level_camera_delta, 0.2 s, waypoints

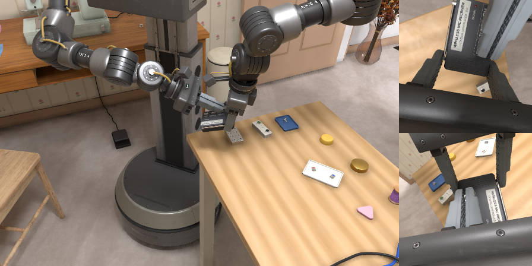R 52 562 781, 90 43 -9, -18 16 -97, 3. L 83 580 757, -16 97 18, 18 -15 97, 64. Camera 714, 0 64 77, 100 0 0

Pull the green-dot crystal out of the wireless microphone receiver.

R495490500500501499497 L500499501500500500490
